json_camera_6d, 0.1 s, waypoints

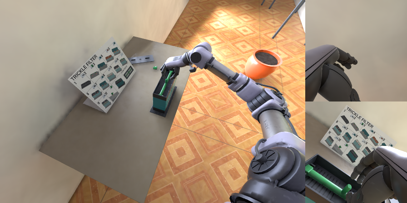R 88 -140 768, -16 56 82, -94 -35 5, 26, tips 15 26 124, 22 68 125, 5 67 125, -11 41 66, -27 37 59. L -530 379 359, -36 46 81, 83 56 4, 96, tips 15 12 123, 26 -105 124, 5 -106 125, -16 -106 122, -40 -102 103. Base. Head -46 57. Camera 1577, 0 -54 -84
{"right": {"position": [0.088, -0.140, 0.768], "rotation": [-0.312, 0.755, -0.577, -0.936, -0.347, 0.053], "gripper": 0.026, "thumb": [0.015, 0.026, 0.124], "index": [0.022, 0.068, 0.125], "middle": [0.005, 0.067, 0.125], "ring": [-0.011, 0.041, 0.066], "little": [-0.027, 0.037, 0.059]}, "left": {"position": [-0.530, 0.379, 0.359], "rotation": [0.437, -0.686, 0.581, 0.826, 0.561, 0.042], "gripper": 0.096, "thumb": [0.015, 0.012, 0.123], "index": [0.026, -0.105, 0.124], "middle": [0.005, -0.106, 0.125], "ring": [-0.016, -0.106, 0.122], "little": [-0.040, -0.102, 0.103]}, "base": [0.000, 0.000, 0.000], "head": [-0.801, 1.000]}

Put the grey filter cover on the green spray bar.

{"right": {"position": [0.087, -0.150, 0.751], "rotation": [-0.320, 0.744, -0.587, -0.933, -0.357, 0.055], "gripper": 0.026, "thumb": [0.015, 0.027, 0.124], "index": [0.023, 0.068, 0.125], "middle": [0.005, 0.068, 0.125], "ring": [-0.012, 0.041, 0.065], "little": [-0.027, 0.038, 0.059]}, "left": {"position": [-0.530, 0.379, 0.359], "rotation": [0.448, -0.682, 0.578, 0.825, 0.565, 0.027], "gripper": 0.096, "thumb": [0.015, 0.012, 0.123], "index": [0.026, -0.105, 0.124], "middle": [0.005, -0.106, 0.125], "ring": [-0.016, -0.106, 0.122], "little": [-0.040, -0.102, 0.103]}, "base": [0.000, 0.000, 0.000], "head": [-0.794, 1.002]}
